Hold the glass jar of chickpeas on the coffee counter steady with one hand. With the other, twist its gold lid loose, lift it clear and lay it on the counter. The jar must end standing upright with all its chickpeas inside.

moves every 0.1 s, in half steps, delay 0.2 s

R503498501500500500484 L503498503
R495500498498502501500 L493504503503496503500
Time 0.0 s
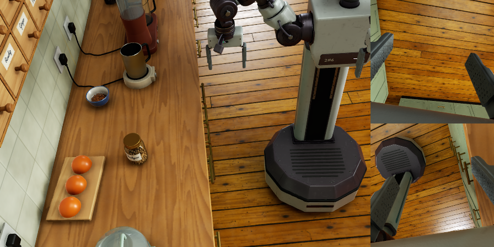C549 R505721502500600500400500505104e516654563 L612705460500600500600500495104e653645523

R484502493496504502500e507496495 L478514505507492508500
R467508483494510502500e503498490 L459528506512484514500
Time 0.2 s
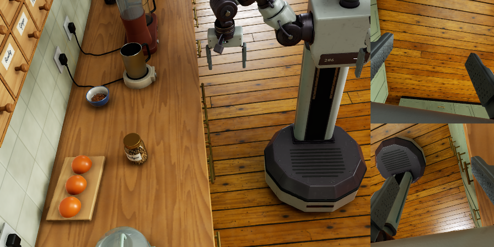C549 R505721502500600500400500505102e516654563 L612705460500600500600500495104e653645523

R450510473491514506500 L443538508516480519500
R433514463490518506500 L432544508520476522500
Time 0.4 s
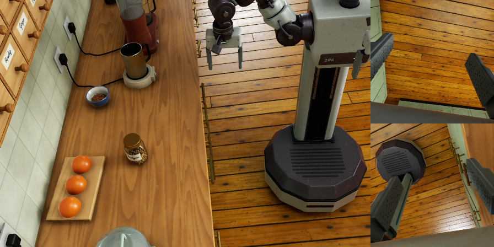C549 R502722501500600499400500507088e516654563 L609707461497600503600503499104e653646521

R422518458488520507500 L430546509522474521500
R418520458487522505500 L430544509522474523500
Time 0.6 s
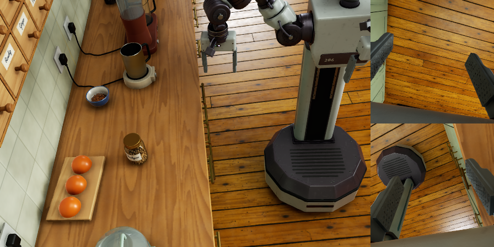C549 R497723498498600496401498512088e516654562 L603711461490599509599510507104e655648515

R418518458486522508500 L430542509522474523500
R418516458486522508500 L430540509521474524500
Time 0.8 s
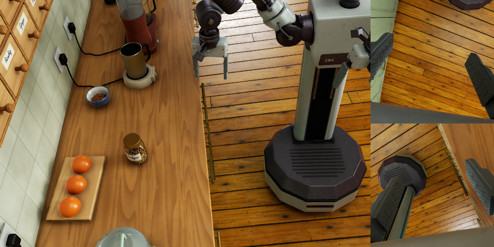C549 R488725493496600492402497520088e513656559 L596716462482597515597516517104e657651508

R420516457486522508500 L430540509521474524500
R418516458486522508500 L429542507521474524500
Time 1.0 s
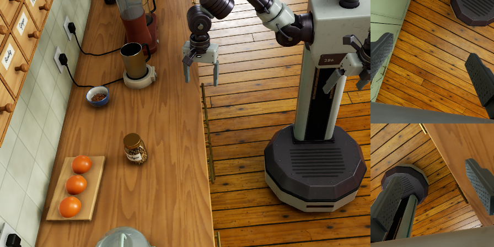C549 R480727489493599488404496527088e510658556 L588720463473594521594521527104e660656500

R418516458486522508500 L429542505522474523500
R417518456486522508500 L429542505522474523500
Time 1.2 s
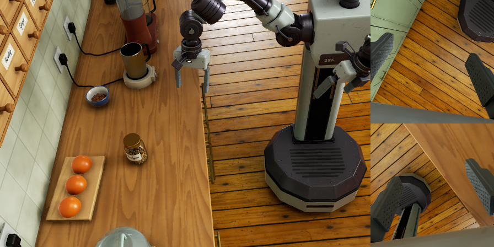C549 R472729485490598485406496535088e507661553 L581724463463590524589526537104e662661493

R417518456486522508500 L429540505521474524500
R418518458486522508500 L431538505521474524500
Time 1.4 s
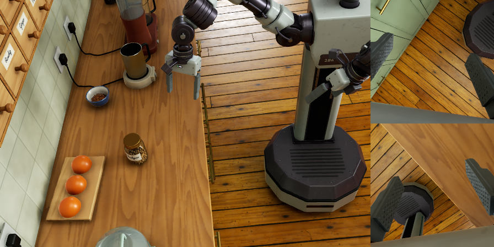C549 R463731480486597481409495542088e504663549 L574729464454585528583529548104e664667486

R418518458486522508500 L431538505521474524500
R420520457486522508500 L431540505521476524500
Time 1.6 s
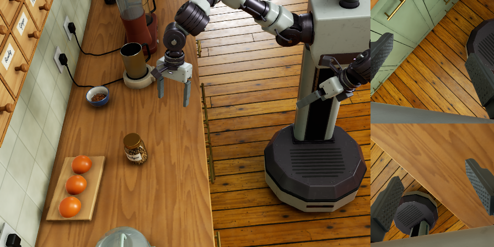C549 R454733476483596478413495549088e502666545 L566733464445579529576532557104e665674480

R420522457484522509500 L428540503521474524500
R420526457484522509500 L430540503521474524500
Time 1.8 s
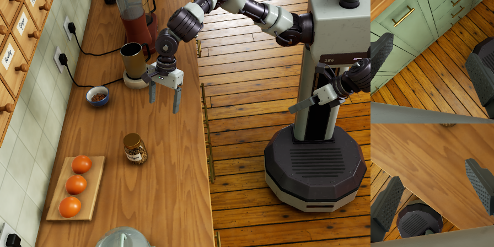C549 R446735471479595475417496556088e500670541 L559737464437572529568533566104e665682475

R422530458486522508500 L432540502521474524500
R430534461488522507500 L432540502521474524500
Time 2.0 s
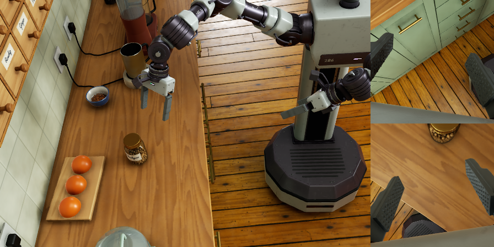C549 R438738467474593473422497562088e498673536 L552741464429564528559532574104e665690471

R442536463488520507500 L432540502521474524500
R458534472490514506500 L442532500517478521500
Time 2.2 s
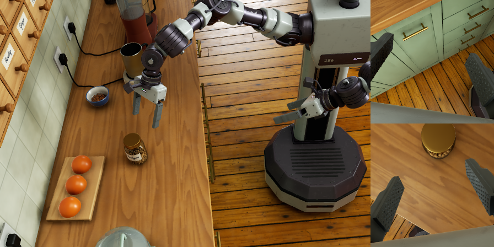C549 R430741463470591471427498568088e497678531 L545745464422556526549531581104e664698468

R476528484491510504500 L455524501513484516500
R493514492493506503500 L473514502508490510500
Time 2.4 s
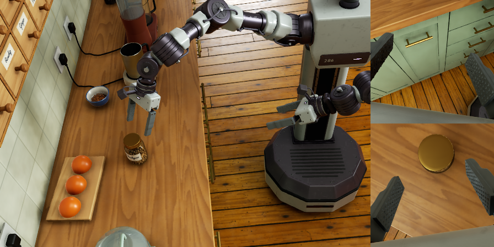C549 R424746459466589470431499573088e495683526 L538749464416548523540528587104e662707465

R500504500 L491506504504494505500
hold
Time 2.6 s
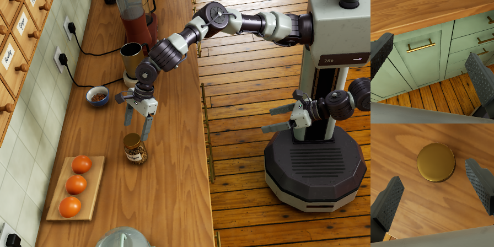C549 R421748458464588469434500575088e494686524 L533751463412543521534526590104e660714464

L503498503
hold
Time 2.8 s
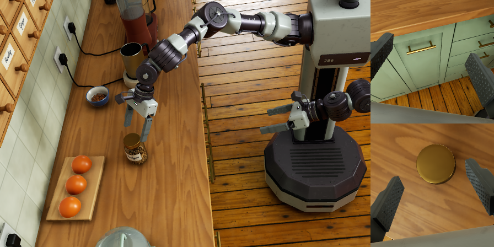C549 R421749458464588468434500575088e493686525 L533752464411542519532525591104e659716464

hold
R503498503
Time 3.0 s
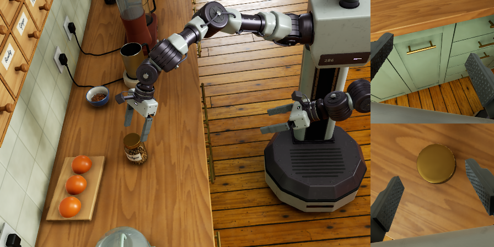C549 R421749457464588468434500575088e493686525 L533752464411542519532525591104e659716464

R506496504 L504498505
R507494506
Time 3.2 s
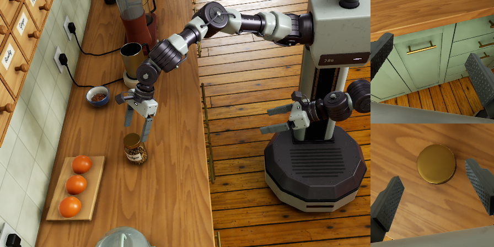C549 R421749457464588468434500575088e493686525 L533752464411542519532525591104e659716464

hold
L503496503
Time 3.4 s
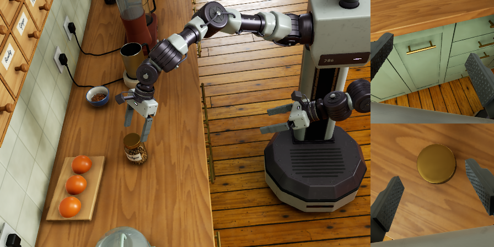C549 R421749457464588468434500575088e493686525 L533752464411542519532525591104e659716464

hold
hold
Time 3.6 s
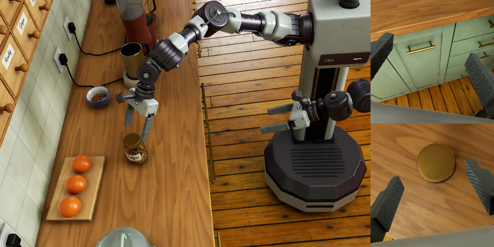C549 R422748458464588468434500575088e493686526 L533752464411542519532525591104e659716464

R496510502
R489522500500500500484
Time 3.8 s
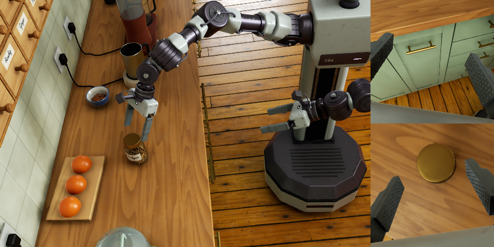C549 R422748458464588468434500575088e493686526 L533751464411542519532525591104e660716464

R481538495
R478542489
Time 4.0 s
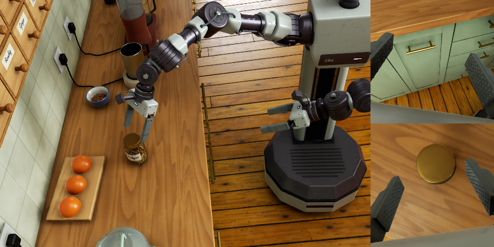C549 R421750458464588468434500575088e493686525 L533751464411542519532525591104e660716464

R484538492
R491526495
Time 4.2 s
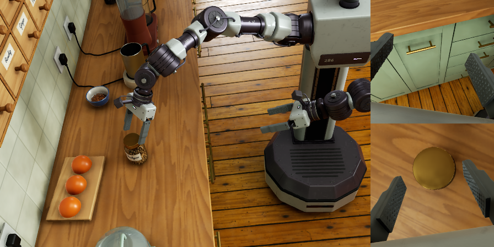C549 R418754456464588468434500575076e493689523 L533751464411542519532525591104e660716464

R499510498
hold
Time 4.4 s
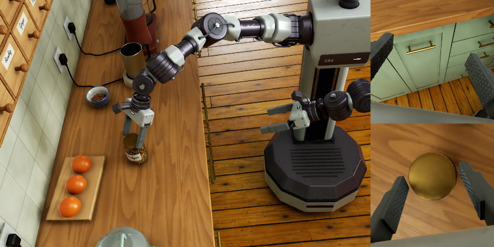C549 R417758455464588468434500575072e492693520 L533752464411542519532525591104e660716464

hold
R503496503500500500460
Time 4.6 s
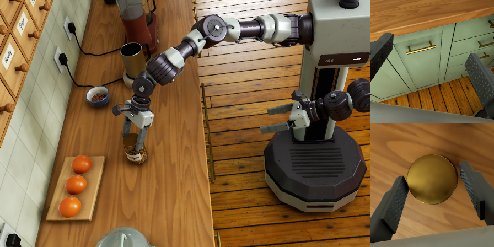C549 R416759455464588468434500575072e492694520 L533752464411542519532525591104e660716464

R503498503500500500460
R503498503500500500460
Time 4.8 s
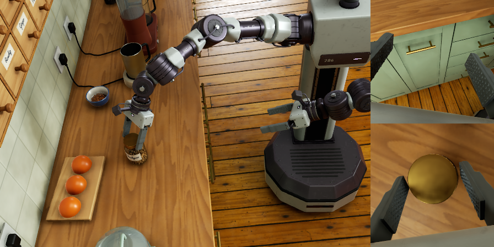C549 R416759455464588468434500575072e492694520 L533751464411542519532525591104e660716464

R504498505500500500460
R504498505500500500490
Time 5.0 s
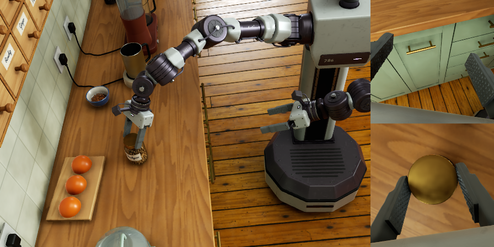C549 R416759455464588468434500575061e492694519 L533751464411542519532525591104e660716464

R504498505500500500490
R504498505500500500490
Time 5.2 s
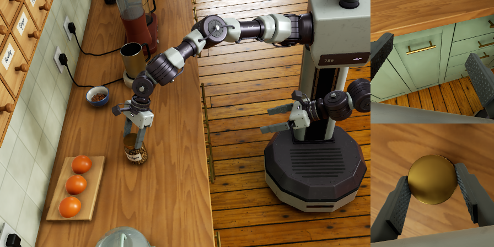C549 R416759455464588468434500575060e492694519 L533751464411542519532525591104e660716464

hold
hold
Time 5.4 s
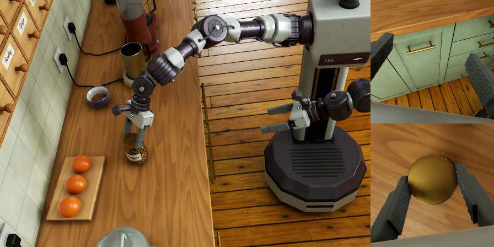C549 R416759455464588468434500575060e492694520 L533751464411542519532525591104e660716464

hold
hold
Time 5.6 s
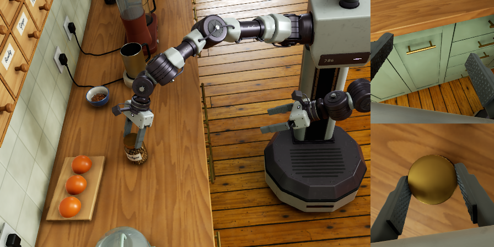C549 R416759455464588468434500575060e492694520 L533751464411542519532525591104e660716464

R514482503 L487508501504496505500
R532468504500498500500 L472516501508490510500
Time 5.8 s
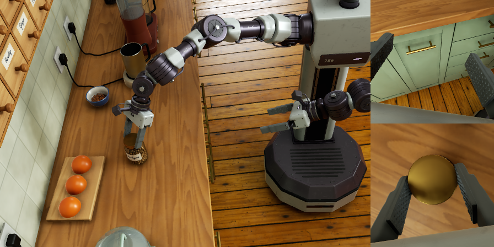C549 R416759455464588468434500575059e492694520 L533751464411542519532525591104e660716464

R566464503500490500500 L452528500515482516500
R601474509500482500500 L443530497519476520500
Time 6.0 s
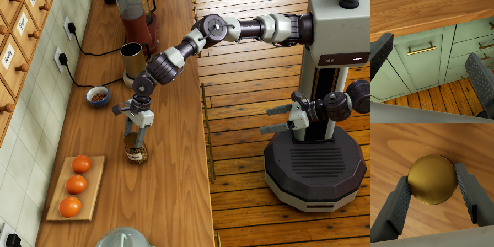C549 R417758455464588469434500575059e492694520 L531753464410540519530524592104e659717464

R621484511500476500500 L436536498521474524500
R627490509500476500500 L435538499521474524500
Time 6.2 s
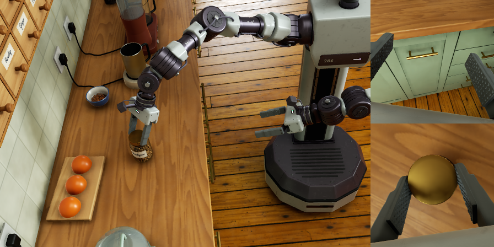C549 R424755455465588467431500573059e492689524 L526756463407534515523520595104e657723464

R624496508500476500500 L436540496521472524500
R615498507499478498500 L439538494520474522500
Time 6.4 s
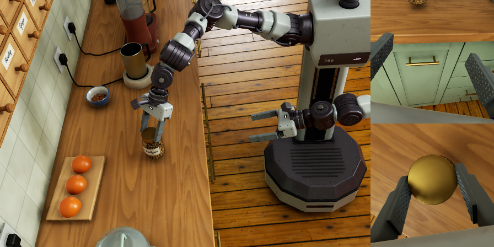C549 R436754456468588465425499566059e491686534 L519759463404526509513515598104e653732464

R595498506499484498500e499492529 L450532494516478519500
R565496506499490498500 L464520497512484514500
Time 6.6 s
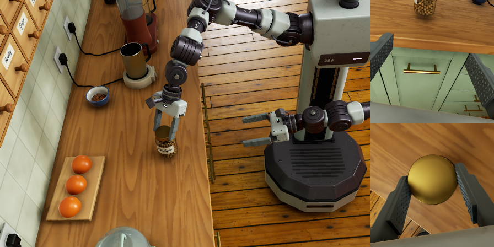C549 R448754456470587462420499560059e490684541 L512764462402518501503508600104e648742467

R536496505 L484508498
L496502500
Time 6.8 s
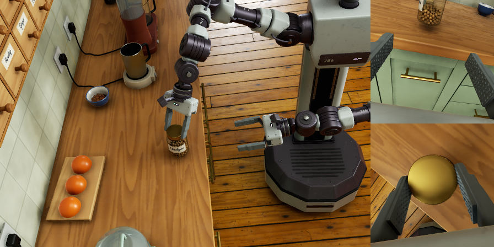C549 R457754457472588460417500556059e489684545 L507767462401512496496502600104e643750470

L503498501
hold
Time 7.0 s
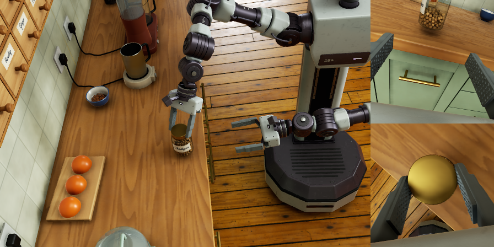C549 R460754457473588460417500555059e489683546 L506768461401510493493500600104e640754472

hold
hold
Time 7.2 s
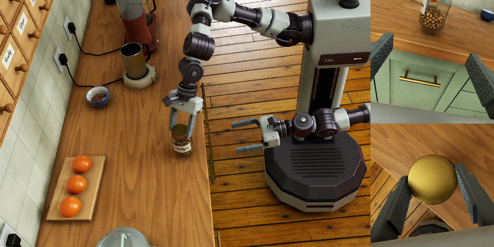C549 R460754457474588460417500555059e489683546 L506768462401510493493500600104e640754472

hold
R503496503 L503496503
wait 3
R521496504500498500500
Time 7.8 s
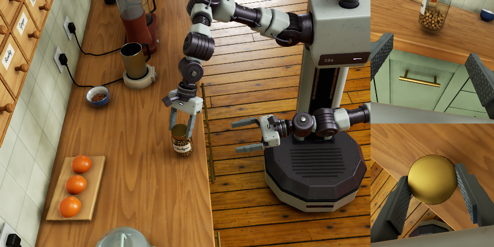C549 R460754457474588460417500555059e489683546 L506768462401510493493500600104e641754472

R543494506500494500500
R577492508500488500500
R599492509500484500500
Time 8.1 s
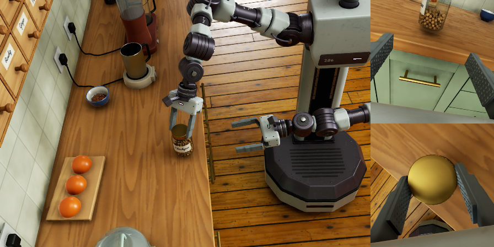C549 R461754457474588460416500555059e489683546 L506768462401510493493500600104e641754472

R615492512500480500500
R619494510500480500500
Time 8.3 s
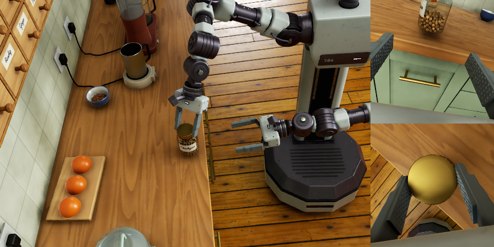C549 R467754457475588459415500552059e490682547 L506768462401510493493500600104e641754472

R621494511500480500500
R619494510500482500500
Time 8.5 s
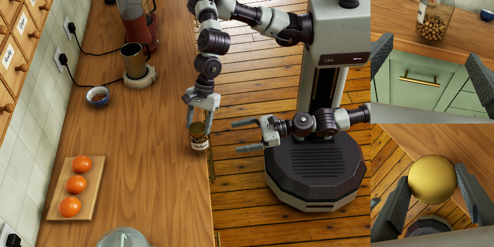C549 R478753458478588457411500546059e490681549 L506768462401510493493500600104e641754472

R610494511500484500500
R594494509501486497500 L503498501500498500484
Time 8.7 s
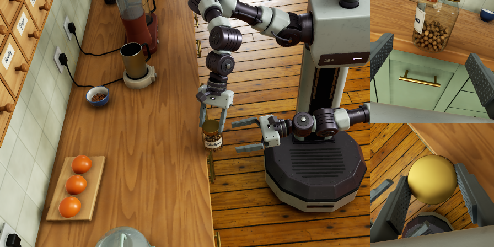C549 R489753459480588456409499540059e491679549 L506768462401510493493500600104e641754472

R569496506
R545496505
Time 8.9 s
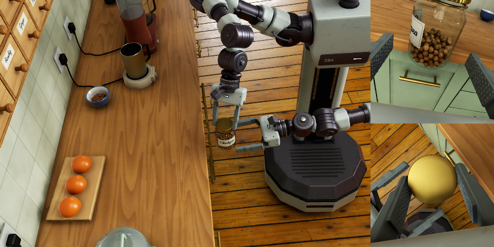C549 R500753460482588455406499535059e493676548 L506768462401510493493500600104e640754472

R524498505
hold
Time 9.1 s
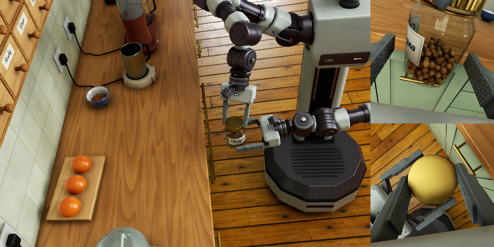C549 R508753460485588455405500532059e495674546 L506768462401510493493500600096e640754472

L503496503
L503496503500500500460
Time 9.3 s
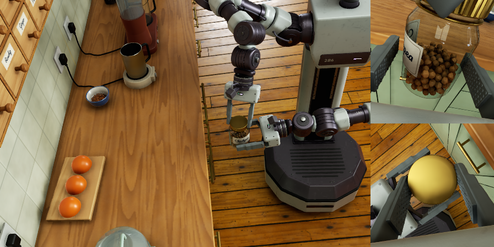C549 R511753460485588455405500532059e496673546 L506768461401510493493500600088e640754472

L503496503500500500460
L503498503501500502460
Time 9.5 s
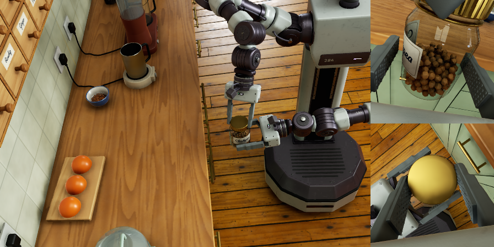C549 R511753460485588455405500532059e496673546 L506768462401510493493500600088e640754472

L503498501501500502460
L503498501500500500460
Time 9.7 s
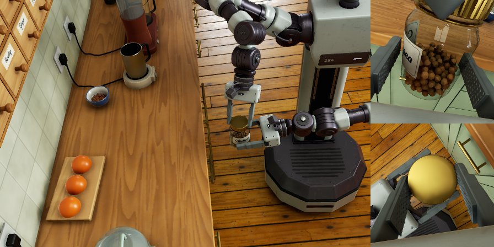C549 R511753460485588455405500532059e496673546 L506768462401511493493500600078e640754472

R502496504499500503500 L503498501500500500490
L503498501500500500490
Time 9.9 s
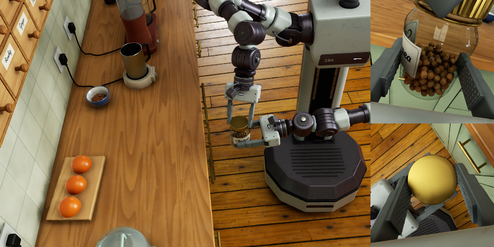C549 R511753460485588455405500532059e496673546 L506768462401510493493500600070e640754472

L503498501500500500490
hold
